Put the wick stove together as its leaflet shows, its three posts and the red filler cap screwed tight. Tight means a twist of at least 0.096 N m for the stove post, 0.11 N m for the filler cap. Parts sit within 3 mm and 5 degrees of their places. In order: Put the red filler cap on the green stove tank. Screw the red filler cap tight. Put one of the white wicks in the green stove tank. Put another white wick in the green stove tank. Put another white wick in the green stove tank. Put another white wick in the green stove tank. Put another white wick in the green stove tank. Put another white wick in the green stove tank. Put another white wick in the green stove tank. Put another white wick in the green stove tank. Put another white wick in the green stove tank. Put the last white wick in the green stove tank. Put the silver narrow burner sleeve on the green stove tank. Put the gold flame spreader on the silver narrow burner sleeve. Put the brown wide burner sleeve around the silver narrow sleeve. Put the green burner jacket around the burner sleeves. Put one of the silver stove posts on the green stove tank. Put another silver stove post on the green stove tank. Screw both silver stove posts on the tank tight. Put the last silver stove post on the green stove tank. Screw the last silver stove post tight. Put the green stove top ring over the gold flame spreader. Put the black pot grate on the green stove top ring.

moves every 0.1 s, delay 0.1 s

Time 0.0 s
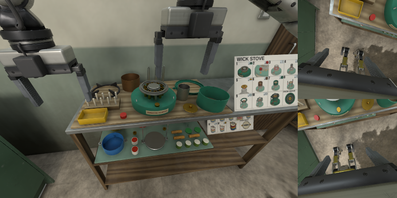C535 R520527318500600500599500516110e583505303 L445543310500600500599500516110e390513270

hold
R500497500 L500497500
R500491500e500491500 L500491500e500491500
R500484500e501483500 L500484500e500483500
R500483500e501482500 L500483500e499481500
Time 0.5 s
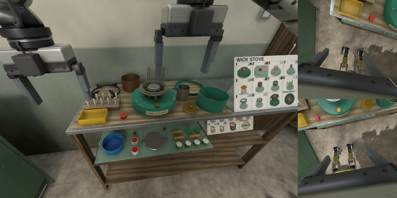C535 R520527318500600500599500516110e583505303 L445542310500600500599500516110e390512270

R500488500e500488500 L500488500e500487500
Re500495500
hold
hold
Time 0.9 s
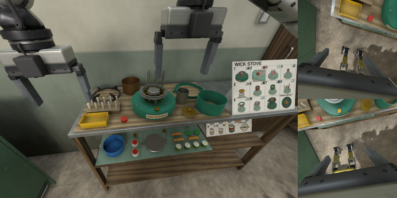C535 R520527318500600500599500516110e583505303 L445543310500600500599500516110e390512270

hold
B505500499
B515500495
B529500491
B542500488
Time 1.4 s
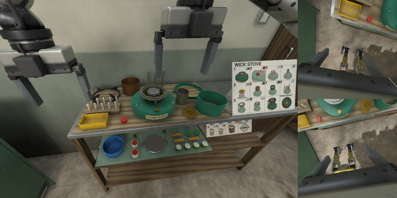C535 R520527318500600500599500516110e583505305 L445543311500600500599500516110e390513273

B553499485
B559499483
B562499482
B561499482
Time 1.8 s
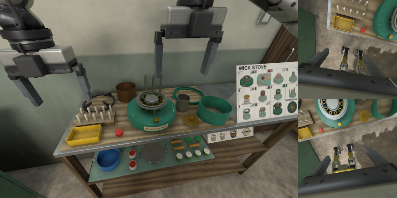C535 R520527318500600500599500516110e583505306 L444543310500600500599500516110e390512274

B558499483
B551499485
B540499488
B528500491
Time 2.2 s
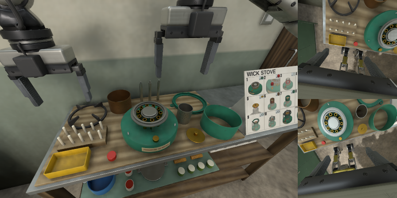C535 R520527318500600500599500516110e583505304 L445543310500600500599500516110e390512272

B514500495
hold
hold
hold
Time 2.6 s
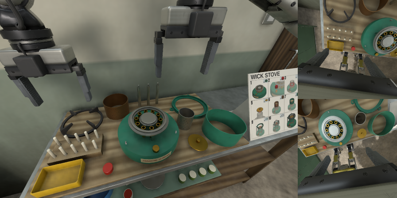C535 R520527318500600500599500516110e583505303 L445543310500600500599500516110e390512270

hold
hold
hold
R502501501 L501502499500499500500
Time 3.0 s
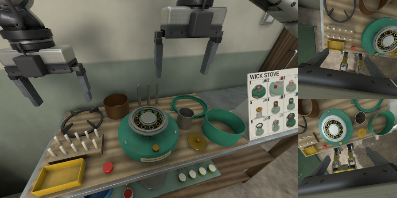C535 R520527318500600500599500516110e583505303 L445543310500600500599500516110e390512270

R509508508500503500500e510499494 L505511497500495500500e499496497
R519517516500507500500e520497489 L510523494500490500500e499497496
R528524522500511500500e526498485 L516535490500486500500e498505500
R534529528500513500480e527501484 L519544487500482500460e499512505
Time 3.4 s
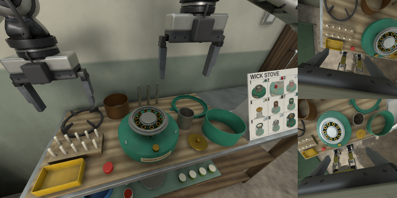C535 R526532323500600500600500509110e590504299 L448549309500600500597500526110e389512270

R536532531500514500500e525508487 L520548487500481500460e501515507
R537532530500514500500 L520549487500481500460e503515509
R537532530501514500500 L520550487500481499474e506518511
R537532530501513500500 L519551487500482499500e508518512
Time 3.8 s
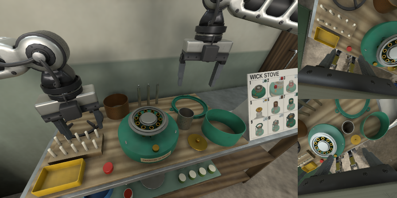C535 R541546335500600499599500488090e599510294 L456571303499600500586500552070e391519274

R536532530500514500500 L517552489500484500500
R536531530500514500500 L514550491500486500500
R536532530501513500500 L509541494500491499500
R535531529501513500500 L504529497500496499500
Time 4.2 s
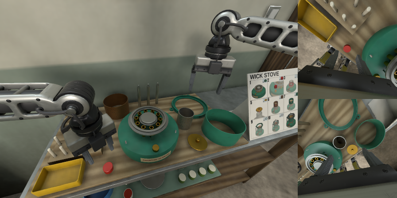C535 R557559348499600500595500468090e603517293 L463592298500600500572500570054e394528278

R528524523500511499500 L501515499
R520516516500508499500
R510508508
R503503503501501500500
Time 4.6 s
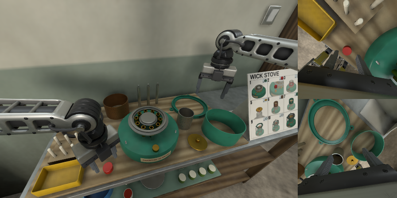C535 R568569357500600499589500455090e603520294 L463598298500600500570500571054e395531279

hold
hold
hold
hold
L499508500
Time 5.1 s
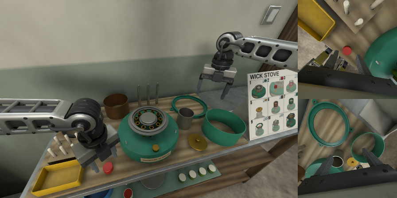C535 R568569357500600500589500455090e603520294 L463598298500600500570500571054e395530279

L499517500
L499522500
L500522500
L500516500
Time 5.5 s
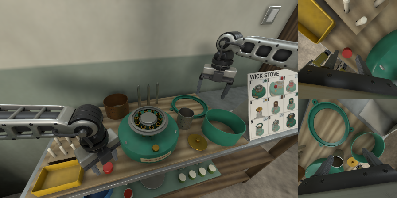C535 R568569357500600500589500455090e603520294 L463605298500600500570500571054e395535279

L500509500
hold
L500501500
L500500500501500500473
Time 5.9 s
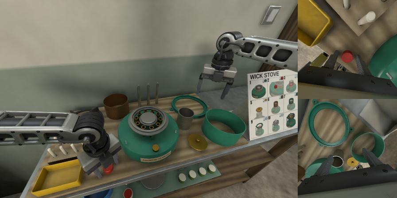C535 R568569357500600500589500455090e603520294 L463608298500600500570500571054e395536279

hold
hold
hold
hold
L500500500500500500493
L500500500500500500504
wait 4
L502492501
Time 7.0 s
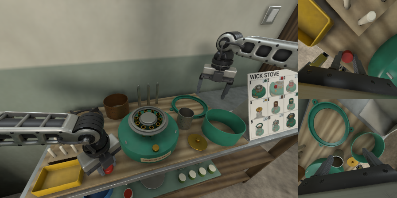C535 R568569357500600500589500455090e603520294 L463608298500600501570499571033e395536279

L506482502
L518473504500499501500
L530469507500498501500
L538466510499498500500e533482522
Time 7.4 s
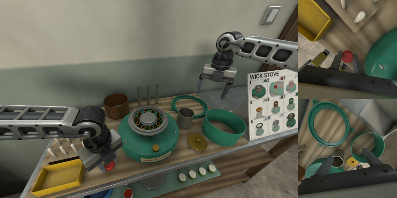C535 R568569357500600500589500455090e603520294 L468600299500600501570500572033e401532284

L542466511500498500500e536480521
L544467511500498500500e539481519
L544469511500498500500
R500499500 L545471512500497499500
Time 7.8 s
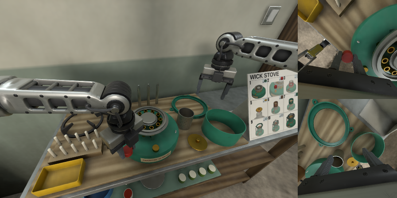C535 R568569357500600500589500455090e603520294 L486585304499600500567500574033e418523292

L545476511500497499500
L537489509
L526504507501499500500
L513516504
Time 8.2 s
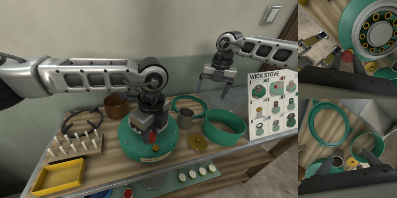C535 R568569357500600500589500455090e603520294 L503578308500600500565500576033e434521295

L504520501
L500514500
hold
hold
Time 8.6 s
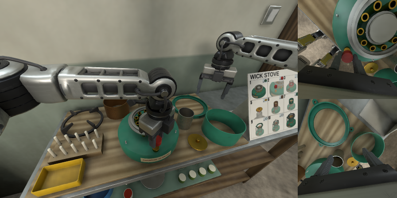C535 R568569357500600500589500455090e603520294 L506584308500600500565500576033e435524296

hold
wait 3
L499508501
L499516501
L500518501
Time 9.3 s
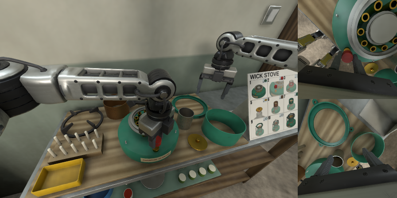C535 R568569357500600500589500455090e603520294 L505586309500600501565500576033e435526296

L500516500
L500513500
L500509500
L500506500
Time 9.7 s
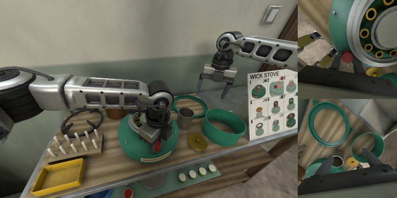C535 R568569357500600500589500455090e603520294 L505592309500600500565500576033e435529297

hold
hold
L500502501500523500492
L500502501500546500500
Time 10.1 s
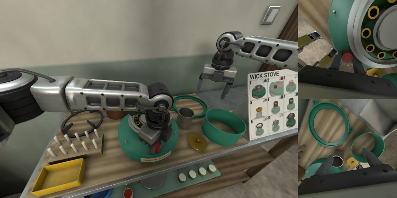C535 R568569357500600500589500455090e603520294 L506593309500600500574500568033e435529297

L500501501500555500500
L500501501500556500500
L500501501500557500500
L500501501500553500500
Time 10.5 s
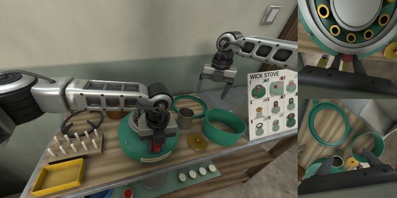C535 R568569357500600500589500455090e603520294 L506593309500600500600500492033e435530297

L499501501500533501500
L499502501500509501514
L499502501500479500506
L499501501500456500500
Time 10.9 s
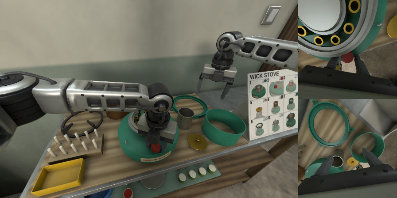C535 R568569357500600500589500455090e603520294 L505594309500600500597500477039e435531297

L500500500500447500500
L501499500500445500500e502494500
L500499500500444500500
L500500500500448500500
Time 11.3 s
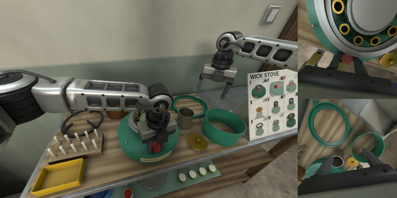C535 R568569357500600500589500455090e603520294 L505594309500600500584500554039e435529296

L500500500500467500500
L500500500500491500487
L500500500500521500500
L500500501500544500500
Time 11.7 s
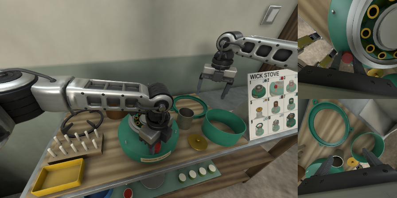C535 R568569357500600500589500455090e603520294 L505594309500600500574500567033e435529297

L500500501500554500500
L500500501500556500492
L500500501500557500500
L500500500500553500500
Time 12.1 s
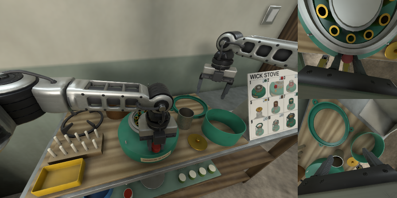C535 R568569357500600500589500455090e603520294 L506594309500600500600500491033e435530297

L499500500500533500500
L499500500500507500515
L499500501500478500506
L499500501500456500500
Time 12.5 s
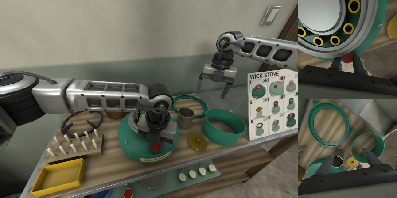C535 R568569357500600500589500455090e603520294 L505594309500600500597500476046e435530297

L500500500500446500500
L500500499500445500500
L500500499500445500500
L500500500500448500500
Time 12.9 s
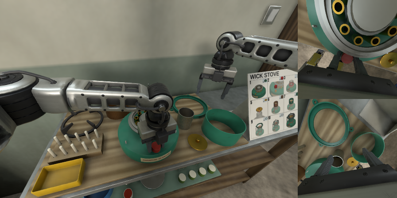C535 R568569357500600500589500455090e603520294 L505594309500600500584500554039e435530296

L500500500500467500500
L500500500500491500487
L500500500500520500500
L500500500500544500500
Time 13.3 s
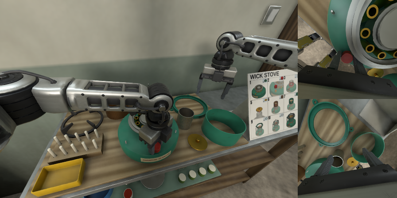C535 R568569357500600500589500455090e603520294 L505594309500600500574500567033e435530297

L500500501500555500500
L500500500500556500500
L500500500500556500492
L500500500500553500500
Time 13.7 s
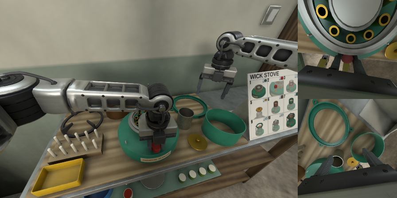C535 R568569357500600500589500455090e603520294 L506594309500600500600500491033e435531296

L499500500500533500500
L499500500500507500514
L499500500500478500506e501495500
L499500500500456500500
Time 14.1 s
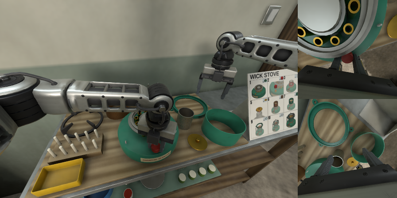C535 R568569357500600500589500455090e603520294 L505594309500600500597500476042e435530296

L500500500500446500500
L500500500500445500500
L500500500500445500500
L500500500500448499500
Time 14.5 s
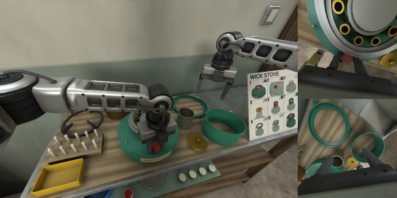C535 R568569357500600500589500455090e603520294 L505594309500600500584500554039e435530297

L500500500500467499500
L500500500500491500487
L500500500500520500500
L501500501500544500500
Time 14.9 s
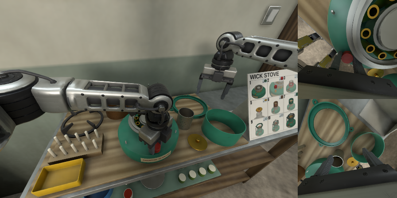C535 R568569357500600500589500455090e603520294 L505594309500600500574500567033e435530297

L500500500500555500500
L500500500500556500492
L500500500500556500500
L500499500500553500500
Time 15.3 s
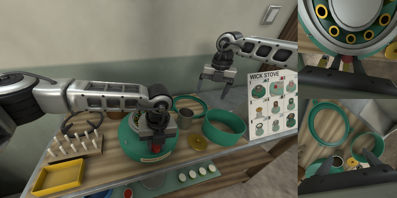C535 R568569357500600500589500455090e603520294 L506594309500600500600500492033e435531296

L499500500500533500500
L499500500500507500514
L499500500500478500507
L499500500500456500500
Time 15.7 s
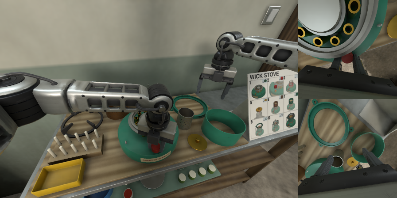C535 R568569357500600500589500455090e603520294 L505594309500600500597500476039e435531297

L500500500500446500500
L500500500500445500500
L500500500500445500500
L500500500500448500500e502494500
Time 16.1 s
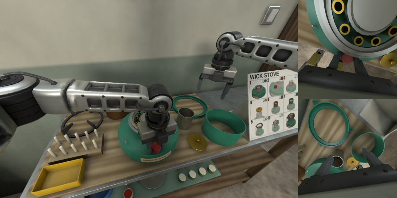C535 R568569357500600500589500455090e603520294 L505594309500600500584500554040e435531297

L500500500500467500500
L500500500500491500486
L500500500500520500500
L500500500500544500500
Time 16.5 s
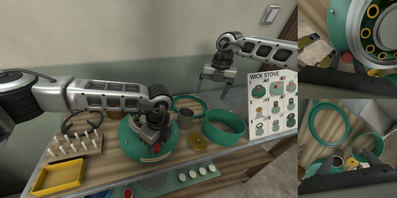C535 R568569357500600500589500455090e603520294 L505594309500600500574500567033e435529297

L500500501500555500500
L500500500500556500500
L500500500500556500492
L500499500500553500500
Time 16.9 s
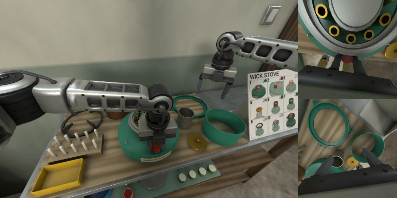C535 R568569357500600500589500455090e603520294 L506594309500600500600500492032e435530296

L499499500500533500500
L499499500500512500500
hold
hold
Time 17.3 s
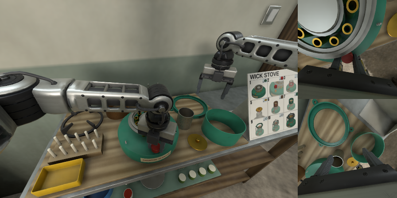C535 R568569357500600500589500455090e603520294 L506594309500600500593500462032e435530296

hold
L499500500500495500514
L499500500500476500507
L499500500500456500500
L500500500500446500500
